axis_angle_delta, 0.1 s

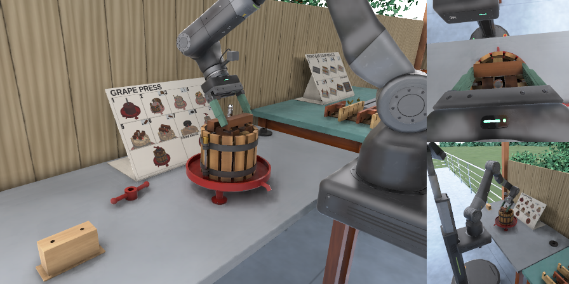R 434 112 214, -59 0 -81, 0 100 0, 97. Base. Camera -105 741 440, 67 -67 -34, -70 -71 2

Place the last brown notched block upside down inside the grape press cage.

position: 0.0 0.0 -0.4; gripper: 8.7
base: 0.0 0.0 0.0
